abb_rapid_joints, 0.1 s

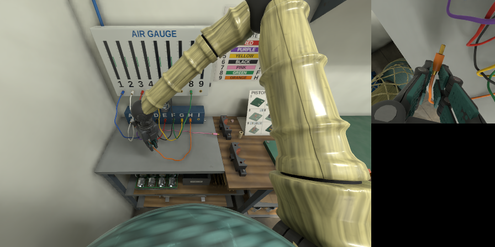R joints 126 11 49 118 -69 -46 54, 574 75 1002, 4 2 -100, 53 -85 0, 14. Torso joints 711. Base. Camera 130 -16 1563, 70 -14 -70, -19 -98 0
MoveAbsJ [126.4,10.6,48.6,118.5,-68.9,-46.2,54.4], vmax, fine, tool0;
g_MoveTo 13.6;
Set_torso [711.5];
Set_base [0.0,0.0,0.0];

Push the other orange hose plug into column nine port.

MoveAbsJ [130.8,15.3,46.7,122.4,-67.3,-46.7,59.1], vmax, fine, tool0;
g_MoveTo 0.4;
